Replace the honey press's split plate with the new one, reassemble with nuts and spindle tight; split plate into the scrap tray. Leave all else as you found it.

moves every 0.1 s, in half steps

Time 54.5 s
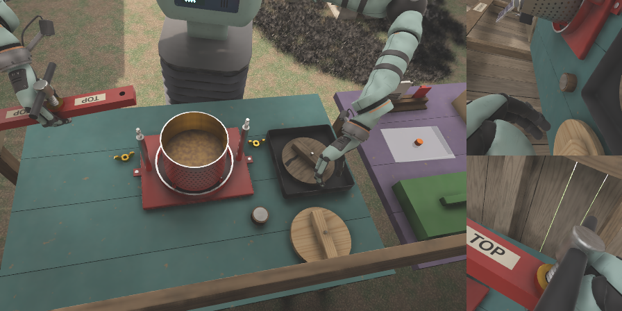C558 R424632348541591505512500401008t513528601i518552602m503545603e369613432 L579666335513586451590510542050t513492605i518430605m503430606e620606430

L513498405496528489500
L514500407496526489500e434554415
L513502421497522490500
L509500442498516492500
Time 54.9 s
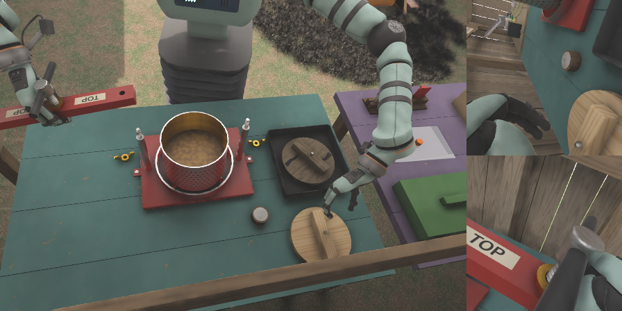C558 R424632348541591505512500401008t513528601i518552602m503545603e369613432 L581667314509585447597504523050t513492605i518430605m503429606e608618413

L506500467497508495500
hold
L503498505499500498500
hold
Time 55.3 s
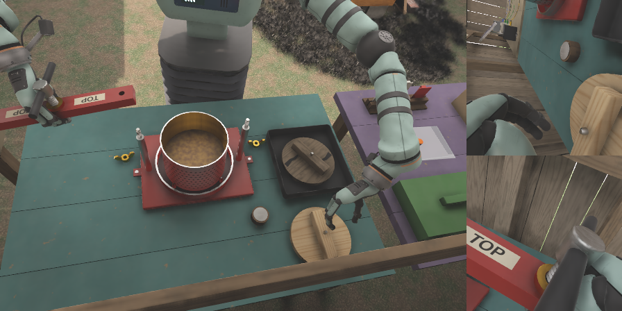C558 R424632348541591505512500401008t513528601i518552602m503545603e369613432 L582667309509584446598502519050t513492605i518430605m503429606e603620408

L502498503500500500500
hold
L500496504
L491506505t500495500i500505500m500505500
